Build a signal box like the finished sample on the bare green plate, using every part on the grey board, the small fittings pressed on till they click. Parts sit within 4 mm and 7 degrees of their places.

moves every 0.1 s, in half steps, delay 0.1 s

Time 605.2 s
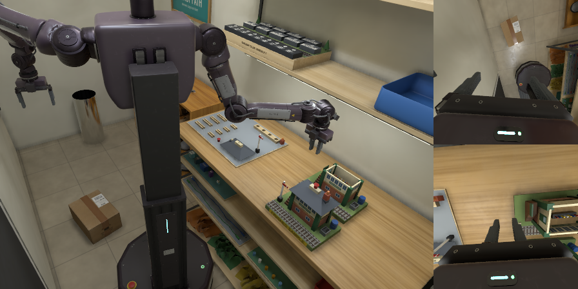C537 R616702524507600504559499419027e524653520 L304678552500600500595500530110e318561495

R483500529504500499500
R492500512
hold
hold
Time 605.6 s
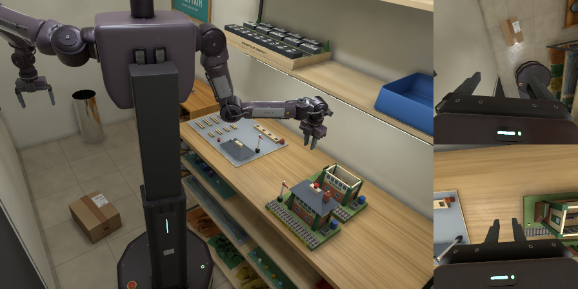C537 R615702526508600505559500419027e521654521 L305678552500600500595500530110e318561495

B499500500
B492497500
B479493500
B464489500
B454486500
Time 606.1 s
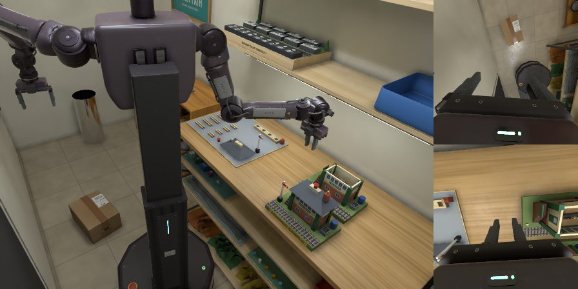C537 R617702522508600505559499419027e526654514 L307679548500600499595500530110e323561487

B448484500
B448484500
B454486500
B465489500
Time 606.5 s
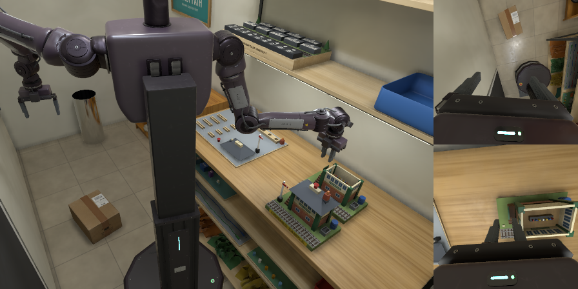C537 R633703500507600506559501419027e540654495 L323677526500600500595500530110e336561469

B479494500
hold
hold
hold
